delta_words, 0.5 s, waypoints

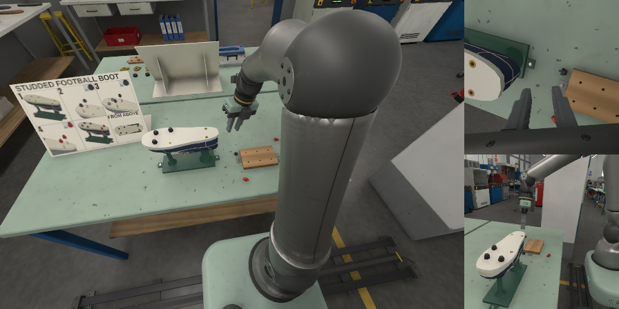R 4 463 482, -26 96 -4, 85 25 46, 26. Camera 631, 0 79 61, 100 0 0

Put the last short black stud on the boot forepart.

R right 16 down 88 away 1 tipaway 14 ccw 54 tipleft 2
